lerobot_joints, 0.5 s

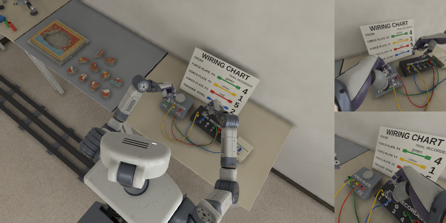R joints 39 12 -36 83 48 -62 27, 614 31 949, -17 53 -83, 95 31 0, 13, tips 14 27 125, 15 66 125, 6 44 73, -10 41 65, -22 39 60. L joints 13 21 5 112 50 -83 21, 534 210 988, -2 -57 -82, -100 3 0, 10, tips 15 -29 124, 15 -65 125, 6 -43 74, -10 -40 66, -21 -39 60. Torso joints 771. Base. Camera 12 -135 2087, 36 26 -90, 61 -79 2
{"right_j1.pos": 38.6, "right_j2.pos": 12.1, "right_j3.pos": -36.2, "right_j4.pos": 82.9, "right_j5.pos": 47.7, "right_j6.pos": -62.1, "right_j7.pos": 27.4, "right_grip.pos": 13, "right_thumb_x.pos": 14.3, "right_thumb_y.pos": 27.1, "right_thumb_z.pos": 124.7, "right_index_x.pos": 14.9, "right_index_y.pos": 65.7, "right_index_z.pos": 125.4, "right_middle_x.pos": 6.0, "right_middle_y.pos": 43.7, "right_middle_z.pos": 72.6, "right_ring_x.pos": -10.0, "right_ring_y.pos": 41.0, "right_ring_z.pos": 65.0, "right_little_x.pos": -21.7, "right_little_y.pos": 39.3, "right_little_z.pos": 59.7, "left_j1.pos": 13.3, "left_j2.pos": 20.8, "left_j3.pos": 5.4, "left_j4.pos": 112.0, "left_j5.pos": 49.7, "left_j6.pos": -82.9, "left_j7.pos": 20.8, "left_grip.pos": 10, "left_thumb_x.pos": 15.1, "left_thumb_y.pos": -29.1, "left_thumb_z.pos": 124.3, "left_index_x.pos": 14.9, "left_index_y.pos": -64.9, "left_index_z.pos": 125.5, "left_middle_x.pos": 6.1, "left_middle_y.pos": -43.3, "left_middle_z.pos": 74.4, "left_ring_x.pos": -9.8, "left_ring_y.pos": -40.1, "left_ring_z.pos": 65.9, "left_little_x.pos": -21.5, "left_little_y.pos": -38.8, "left_little_z.pos": 59.6, "t1.pos": 771.3, "forward.pos": 0.0, "left.pos": 0.0, "turn_left.pos": 0.0}

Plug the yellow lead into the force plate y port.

{"right_j1.pos": 25.9, "right_j2.pos": 21.0, "right_j3.pos": -30.0, "right_j4.pos": 118.5, "right_j5.pos": 28.1, "right_j6.pos": -78.2, "right_j7.pos": 59.7, "right_grip.pos": 11, "right_thumb_x.pos": 14.8, "right_thumb_y.pos": 28.3, "right_thumb_z.pos": 124.7, "right_index_x.pos": 14.5, "right_index_y.pos": 65.6, "right_index_z.pos": 125.2, "right_middle_x.pos": 5.9, "right_middle_y.pos": 43.8, "right_middle_z.pos": 73.8, "right_ring_x.pos": -10.0, "right_ring_y.pos": 40.0, "right_ring_z.pos": 66.0, "right_little_x.pos": -21.5, "right_little_y.pos": 39.1, "right_little_z.pos": 59.6, "left_j1.pos": 9.9, "left_j2.pos": 18.4, "left_j3.pos": 5.7, "left_j4.pos": 124.1, "left_j5.pos": 39.2, "left_j6.pos": -86.4, "left_j7.pos": 34.9, "left_grip.pos": 11, "left_thumb_x.pos": 14.9, "left_thumb_y.pos": -29.1, "left_thumb_z.pos": 124.3, "left_index_x.pos": 14.3, "left_index_y.pos": -65.1, "left_index_z.pos": 125.5, "left_middle_x.pos": 5.7, "left_middle_y.pos": -43.9, "left_middle_z.pos": 73.6, "left_ring_x.pos": -9.8, "left_ring_y.pos": -40.1, "left_ring_z.pos": 66.0, "left_little_x.pos": -21.3, "left_little_y.pos": -38.8, "left_little_z.pos": 59.6, "t1.pos": 771.3, "forward.pos": 0.0, "left.pos": 0.1, "turn_left.pos": 0.0}
